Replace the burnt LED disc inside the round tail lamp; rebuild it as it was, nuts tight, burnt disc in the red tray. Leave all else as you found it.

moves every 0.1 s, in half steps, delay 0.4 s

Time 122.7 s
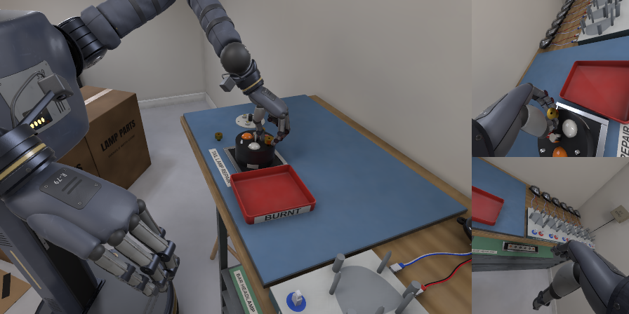C536 R465571304500600500598500482096t515488623i521606624m504606625r487607622l472604602e395553249 L521597411500600500404500528016t514470623i524439625m506438625r490457556l478458550e461510480

L499498497502388501500e536510406
L501500498502388501500
L501500498502388501500e524520415
L501498498501388503500e518522422
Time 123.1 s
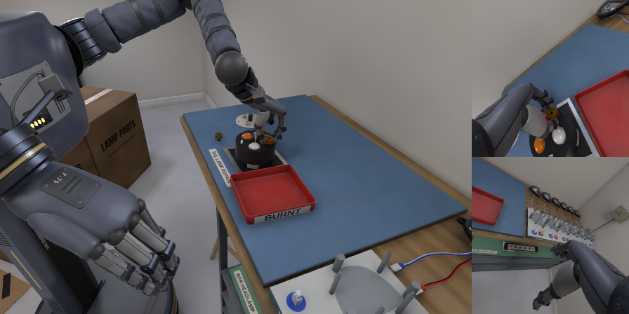C536 R465571304500600500598500482096t515488623i521606624m504606625r487607622l472604602e395553249 L521597411500600499412500452016t514470623i524439625m506438625r490457556l478458550e469517471

L501498498501392503500
L501498498501414503500
L501500498502440501500
L499498497500466500500
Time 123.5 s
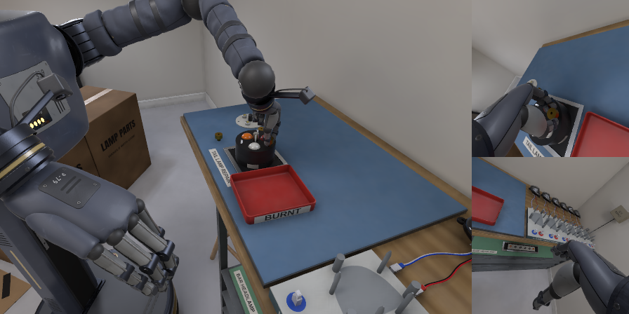C536 R465571304500600500598500482096t515488623i521606624m504606625r487607622l472604602e395553249 L521597411501600499476499403016t514470623i524439625m506438625r490457556l478458550e476520452

L499498497t505485496
hold
hold
L500500500499502502500t502492498i499505499m500504499
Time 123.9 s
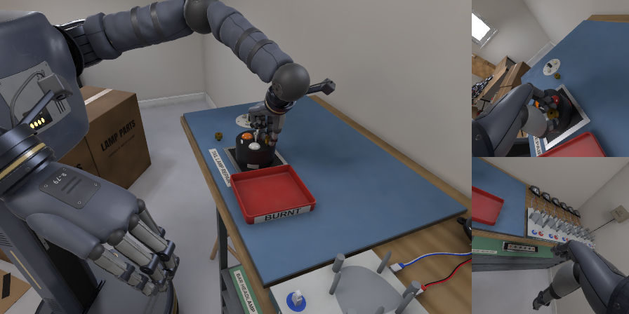C536 R465571304500600500598500482096t515488623i521606624m504606625r487607622l472604602e395553249 L522597411501600500532500405016t514470623i524439625m506438625r490457556l478458550e478527443

L500500500499506502500t499500500i500501500m500501500
L501500498499518502500t500501500i500499500m500499500e497488501
L501500498500534500500t500502500i500497500m500497500
L500500500500564500500t500503500m500497500
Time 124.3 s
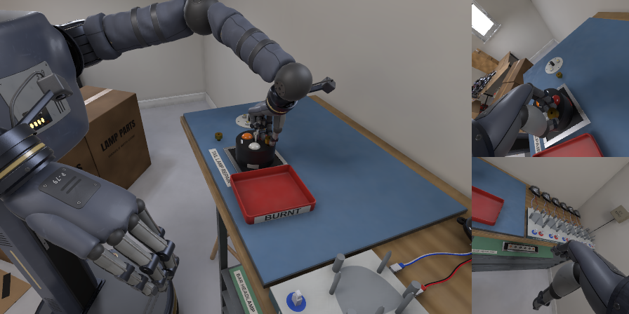C536 R465571304500600500598500482096t515488623i521606624m504606625r487607622l472604602e395554249 L521597411501600500534500406016t515470624i524438625m506438625r490457556l478458550e479527442

L498500499500590500500i500498500
L497500501500600500500t500501500e483464554
L499498502500602500500
L499498502500602500500e476472571
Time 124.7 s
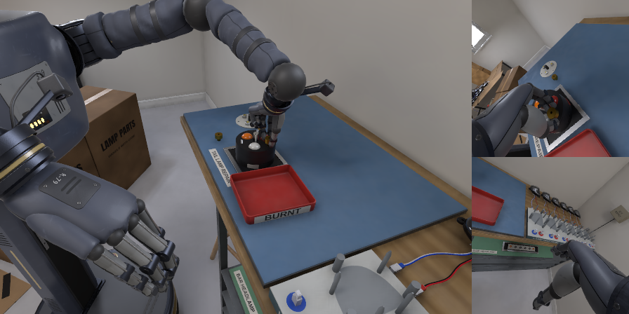C536 R465571304500600500598500482096t515488623i521606624m504606625r487607622l472604602e395553249 L522597410500600500516500401022t515472624i524435626m505435625r490457556l478458550e478525443

L497500501500604500500i500499500m500499500r500502503l500501501
L497500501500604500500m501498500r500502506l501502505
L499500502498602499500t500501500i500499500r500501505l501503505e469522599
L501500503498602499500i500499500r500500503l501501505
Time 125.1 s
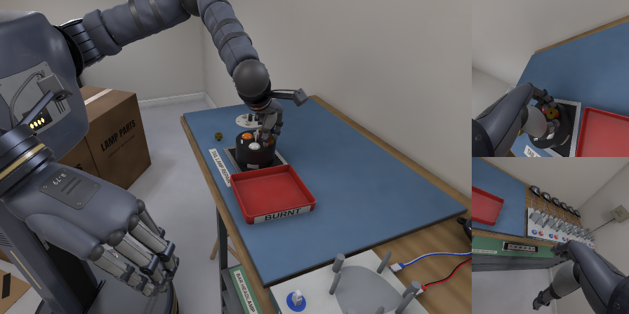C536 R465571304500600500598500482096t515488623i521606624m504606625r487607622l472604602e395554249 L522597410500600500444500417025t514474624i524434626m505434625r490457556l478458550e475519454

L499500502500602500500r500500502l500501504
L499500502500594500500r500500502l500500503
L502498501498584499500r500500502e471512548
L504500502497576501500r500500502l500500501
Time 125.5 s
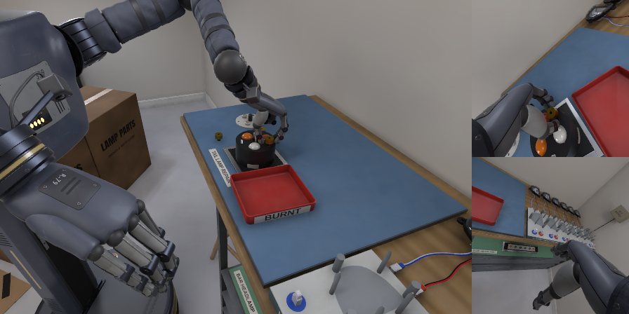C536 R465571304500600500598500482096t515488623i521606624m504606625r487607622l472604602e395553249 L521597410499600500402500479026t514474624i524433626m506432625r490459561l479461555e469518473

L502500501498570499500r500500502
L502500501498566499500e497538519
L502498501500564500500r500500501e501560519
L501500503500568500500e509570509
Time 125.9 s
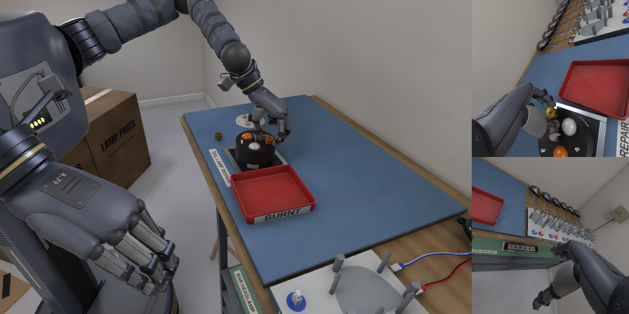C536 R465571304500600500598500482096t515488623i521606624m504606625r487607622l472604602e395553249 L521597411500600501411499545027t514474624i524432626m506432625r490459564l478461559e462523487

L501502503500572500500
L502500501501576498500
L501500498501586498500
L501500498500596500500
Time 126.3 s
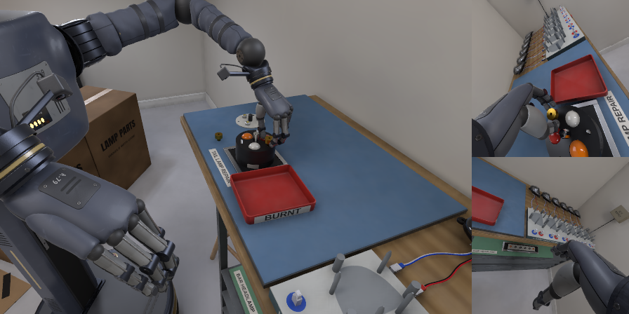C536 R465571304500600500598500482096t515488623i521606624m504606625r487607622l472604602e395553249 L521597411499600500442499582027t514474624i524432626m506432625r490459565l478461559e461530492

L501502498500602500500e548524426
L500502500498604499500
L500500500500606500500e546506400
L500500500501606498500
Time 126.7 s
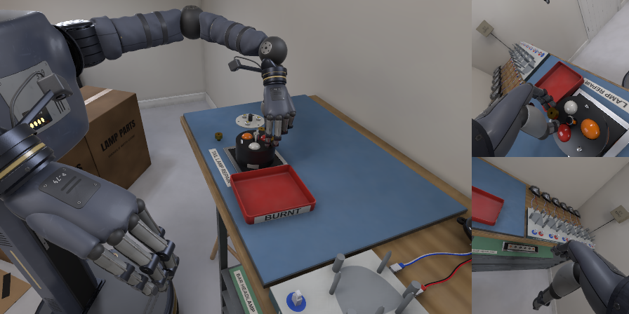C536 R465571304500600500598500482096t515488623i521606624m504606625r487607622l472604602e395553249 L521597411500600501499499600027t514474624i524432626m506432625r490459565l478461559e465540488

L501500498503604499500
L500502500503602499500e525492391
L500500500503596499500
L500498500504590497500e509470421
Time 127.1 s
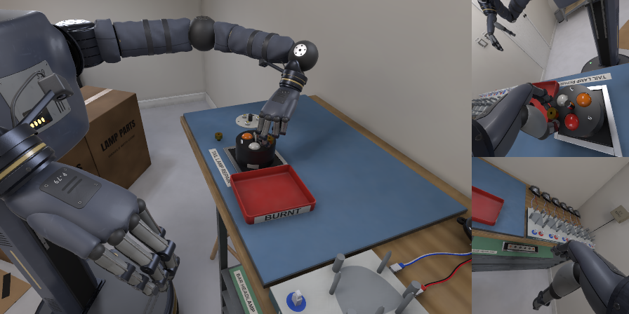C536 R465571304500600500598500482096t515488623i521606624m504606625r487607622l472604602e395553249 L522597411500600499569500573027t514474624i524432626m506432625r490459565l478461559e475545471

L499498502504578497500e504458441
L501498503503564499500e497462458
L501500503500540500500
L502500501
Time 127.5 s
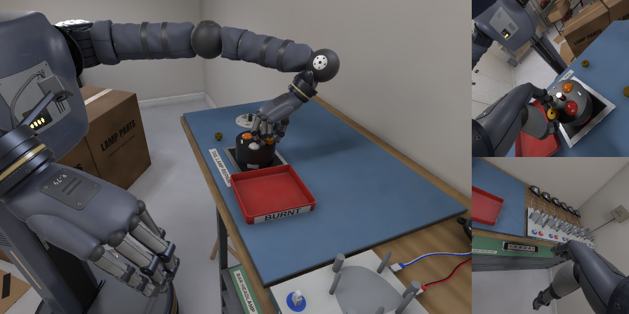C536 R465571304500600500598500482096t515488623i521606624m504606625r487607622l472604602e395553249 L521597410499600499600501509027t514474624i524432626m506432625r490459565l478461559e480544449

hold
hold
Lt501499501i500503500m500503500
L498500499501498498500t501496501i500506500m500505500
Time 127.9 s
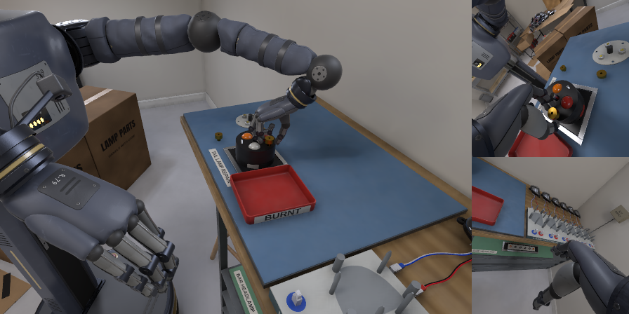C536 R465571304500600500598500482096t515488623i521606624m504606625r487607622l472604602e395553249 L521597410500600499595500470027t514474624i524432626m506432625r490459565l478461559e480537440

L500500500i500506500m500505500
L502500501500498500500t500494500i500506500m500505500
L502500501500498500500t500494500i499501500m500505500
L500500500500494500500t500496499i499504499m500502499
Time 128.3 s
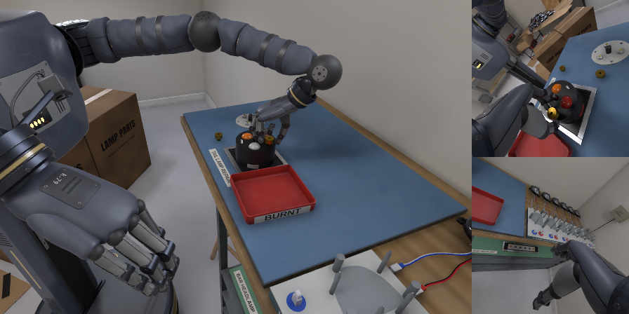C536 R465571304500600500598500482096t515488623i521606624m504606625r487607622l472604602e395553249 L522597411500600500595500470025t515474624i524434626m506434625r490459565l478461559e480537440

L500500500500482500500t501490497i499507498m500505498r500500499l501500499
L500502500500466500500t502483494i498510496m499508496r500500497l501500497
L500500500500434500500t502482494i498511496e499502533
L500500500500404500500r500500497l501500497
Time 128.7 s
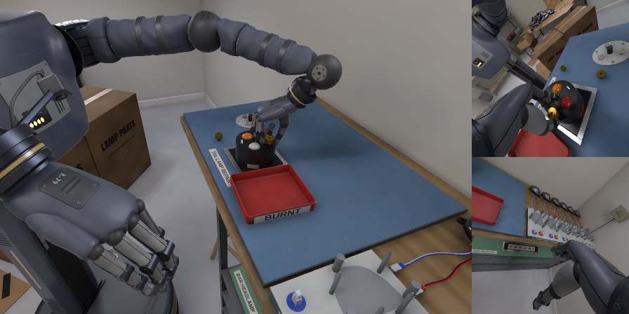C536 R465571304500600500598500482096t515488623i521606624m504606625r487607622l472604602e395553249 L522597411500600500596500472018t515470625i524437626m506437626r490459565l478461559e480537440

L499498502500390500500m500507497r500500497e488492593
L499498502498388499500l500499498
L499498502498388499500r500500497l500500498
L497498501499388502500
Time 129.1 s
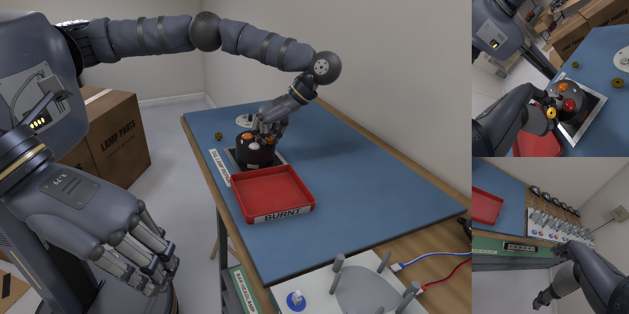C536 R465571304500600500598500482096t515488623i521606624m504606625r487607622l472604602e395553249 L522597411501600500600499509016t515469624i524438625m506439625r490459563l479461556e480538444

L498498499499388502500t503483495r499499497l500499498
L498498499498390499500
L498498499499396497500e450464573
L498498499498402499500
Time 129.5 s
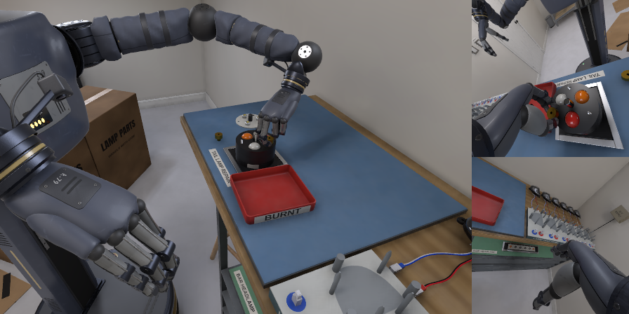C536 R465571304500600500598500482096t515488623i521606624m504606625r487607622l472604602e395554249 L522597411501600501561499579015t514469624i525438625m506439625r491460559l479461554e476536466

L498498499500416500500t504483494r500499499l500499499e468438522
L498498499500430500500
L499498497500438500500
L499498497500442500500
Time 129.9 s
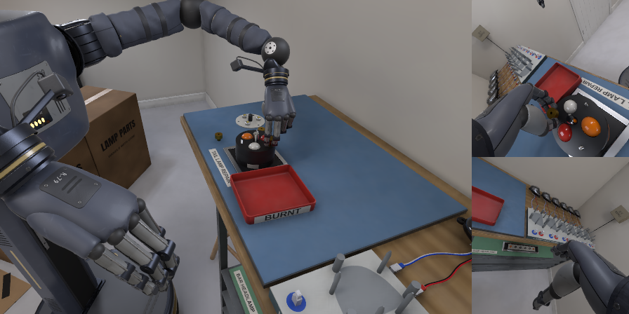C536 R465571304500600500598500482096t515488623i521606624m504606625r487607622l472604602e395553249 L522597411500600501487499599016t514469624i524438625m506439625r490459557l479459552e466532485

L498498499503446499500e495418450
L498498499503448499500e496444460
L498500499502450501500e500476478
L500500500502452501500e505504494
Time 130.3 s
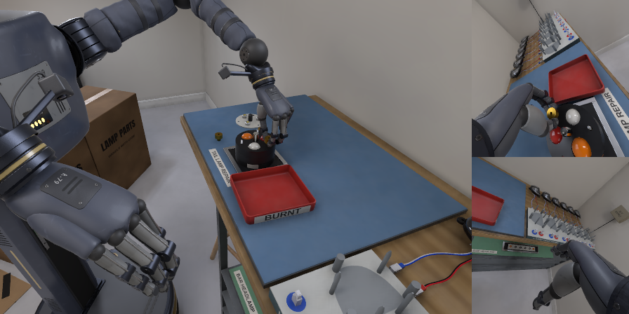C536 R465571304500600500598500482096t515488623i521606624m504606625r487607622l472604602e395553249 L521597411499600500439500579016t514469624i524439625m506439625r490458556l478458551e461519487

L500500500503446499500e513524500
L500500500503422499500t506483495r500499499e526544498
L501500498503402499500e540556480
L501500498503392499500e546542450
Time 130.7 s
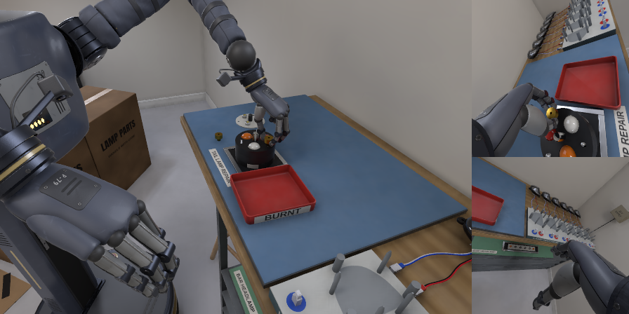C536 R465571304500600500598500482096t515488623i521606624m504606625r487607622l472604602e395554249 L521597411499600499414499551015t513469624i524439625m506438625r490458556l478458551e460508480

L501498498503388499500
L501498498504386500500e542502402
L501498498504386502500
L501498498502386501500e532514404
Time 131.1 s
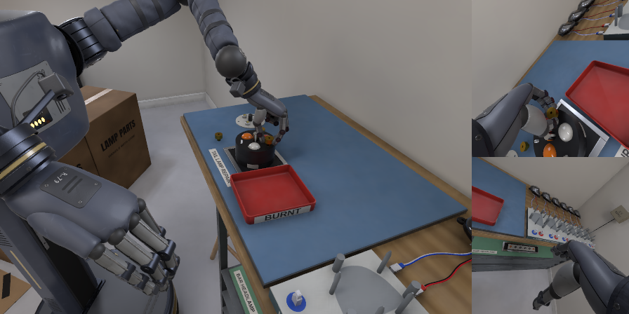C536 R465571304500600500598500482096t515488623i521606624m504606625r487607622l472604602e395553249 L521597411499600499400499494015t515468624i525438625m506438625r490457556l478458551e465516479

L501500498502388501500
L501500498504388502500e520524418
L501498498504392502500
L501498498502414501500
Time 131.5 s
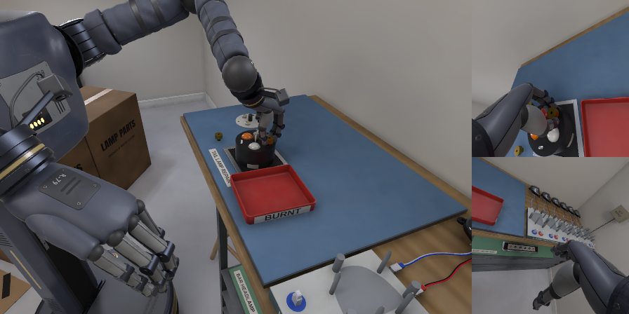C536 R465571304500600500598500482096t515488623i521606624m504606625r487607622l472604602e395554249 L521597411500600499438499422015t515469624i525438625m506439625r490457556l478458551e473518462

L503498499500442500500
L502498501500470500500
hold
hold
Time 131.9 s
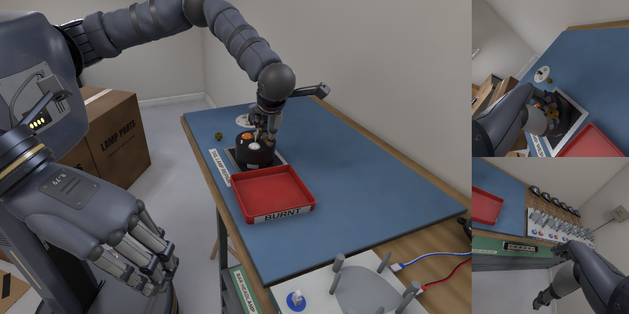C536 R465571304500600500598500482096t515488623i521606624m504606625r487607622l472604602e395553249 L521597410500600500512500401015t516469624i525438625m506439625r490457556l478458551e477523446

hold
Lt502484495
Lt501492498i499505499m500503499
L500500500500504500500t501500500i500499500m500499500
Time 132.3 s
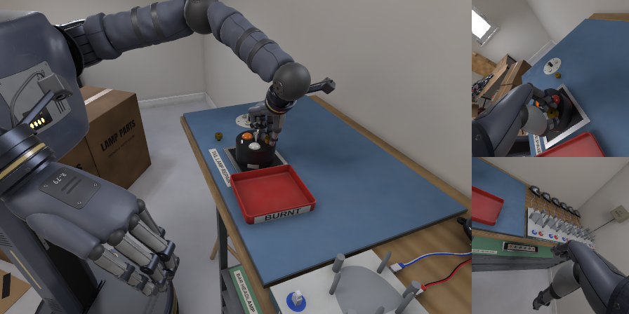C536 R465571304500600500598500482096t515488623i521606624m504606625r487607622l472604602e395553249 L522597411500600499531499405015t516469624i525438625m506439625r490457556l478458551e478527443

L500500500500518500500t500502500i500498500m500498500e498486499
L500500500500534500500t500503500i500497500m500497500
L500500500500564500500t500504500i500497500m500496500
L500500500500592500500i500496500m500496500r500501502l500501501
L499498502500606500500t500502500i499498500m500497500r500501504l500501503e483466559
L497498501500606500500r500503505l501503504
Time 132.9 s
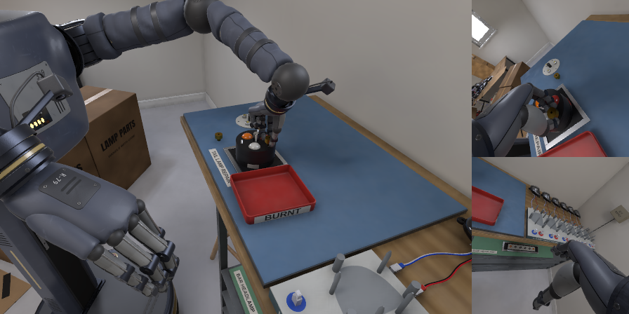C536 R465571304500600500598500482096t515488623i521606624m504606625r487607622l472604602e395553249 L522597411500600500525500403019t516470625i525436626m506437625r490457556l478458551e478526443

L497500501500606500500r500501506l501501505e475474575
L497500501500606500500m501500500
L499500502500606500500r500500504l500500503
L499500502498606499500e466528604
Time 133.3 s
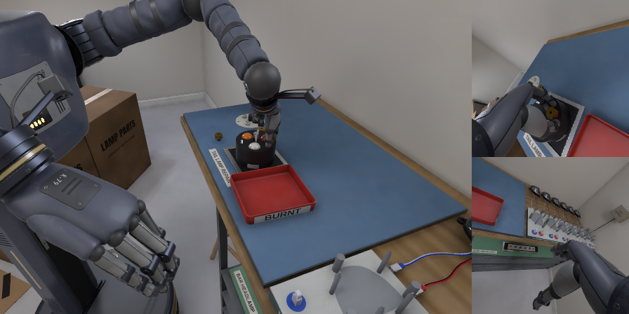C536 R465571304500600500598500482096t515488623i521606624m504606625r487607622l472604602e395553249 L522597410500600500465500406027t516474624i525432626m506433625r490458558l478459552e476520452

L499500502498606499500r500500502l500500502
L501500503500604500500
L502500501500592500500e468516558
L502500501497578501500
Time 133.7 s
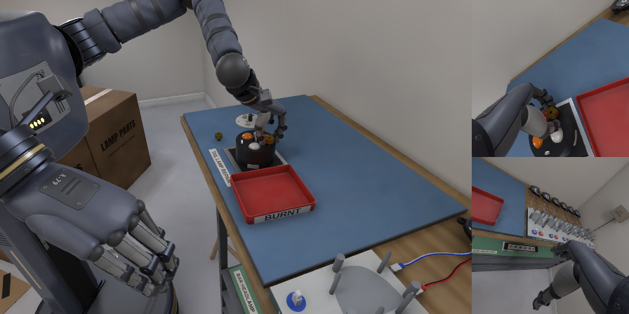C536 R465571304500600500598500482096t515488623i521606624m504606625r487607622l472604602e395553249 L521597410500600500409500459027t515474624i524432626m506432625r490459564l479461557e470517469

L502500501497572501500
L502500501500568500500
L504498502499566497500e499540515
L504500502498566499500e502564517
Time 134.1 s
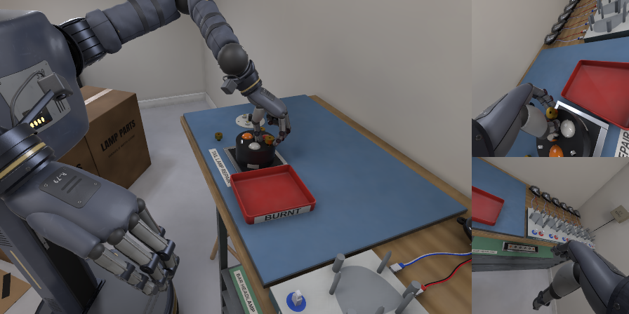C536 R465571304500600500598500482096t515488623i521606624m504606625r487607622l472604602e395553249 L521597411500600501405499533027t515474624i524432626m507432625r490459566l478461559e463522486

L502500501500570500500e510580507
L500500500500578500500e518582491
L499502502500584500500e526574475
L500500500500594500500
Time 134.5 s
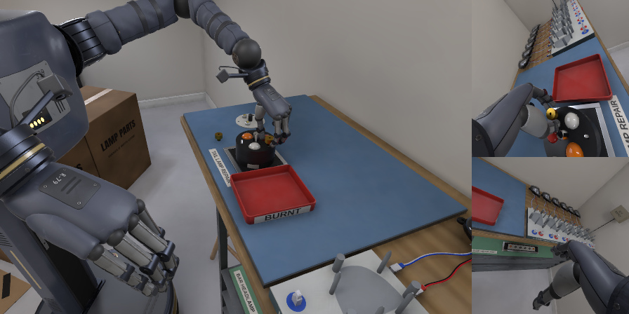C536 R465571304500600500598500482096t515488623i521606624m504606625r487607622l472604602e395553249 L521597411500600500434500575027t515474624i524432626m507432625r490459566l478461559e460527491

L503500499501604498500
L501500498499608497500
L501500498500608500500e548504399
L501500498501608498500e547488389
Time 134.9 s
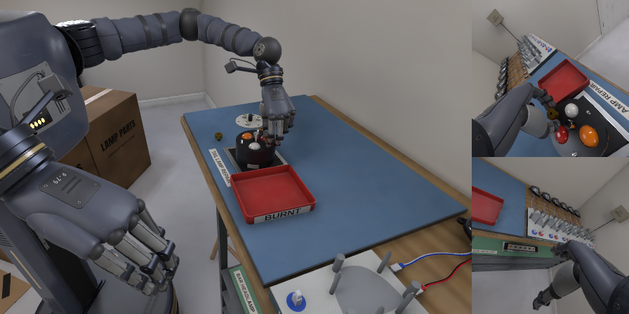C536 R465571304500600500598500482096t515488623i521606624m504606625r487607622l472604602e395554249 L521597411499600500483499599027t515474624i524432626m507432625r490459566l478461559e464544490

L501500498501608498500
L500498500504608497500
Re500498500 L500498500504604497500e519474399
Re502498501 L501498498503586499500e509456421
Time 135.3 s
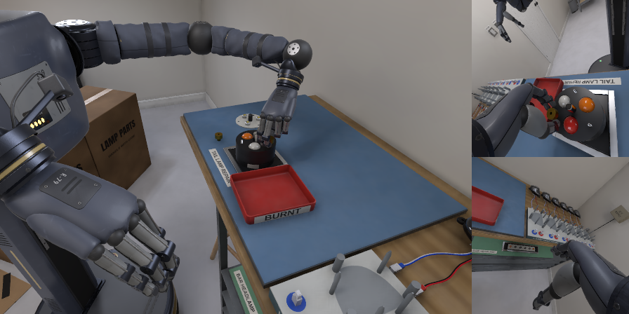C536 R465571304500600500598500482096t515488623i521606624m504606625r487607622l472604602e395553249 L522597411500600499557501582027t515474624i524432626m507432625r490459566l478461559e474548472

L502496501504562497500e506456445
L503496504503532499500
hold
L501502503501502498500
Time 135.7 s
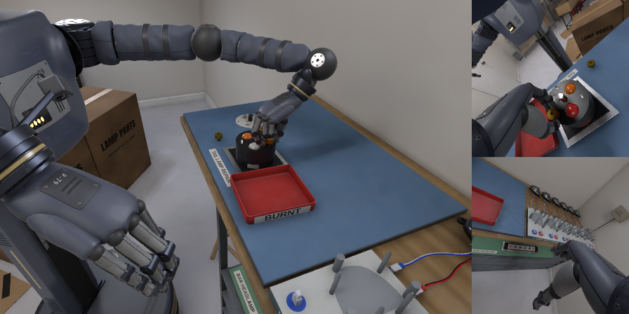C536 R465571304500600500598500482096t515488623i521606624m504606625r487607622l472604602e395553249 L521597410500600498598501518027t515474624i524432626m507432625r490459566l478461559e480545450

hold
hold
L500498500500498500500t500495500i500507500m500505500
hold
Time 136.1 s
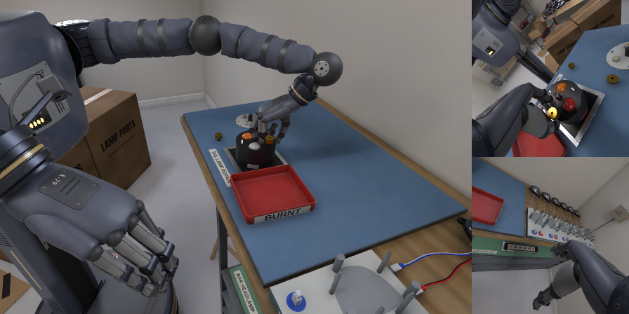C536 R465571304500600500598500482096t515488623i521606624m504606625r487607622l472604602e395553249 L522597410500600500599500489027t515474624i524432626m507432625r490459566l478461559e480540443

L500500500500498500500t499495500i500507499m500505500
L500500500500498500500t499500500i500502499m500505500
L500500500500498500500m500505500
L500500500500496500500t500494498i499504499m500501499
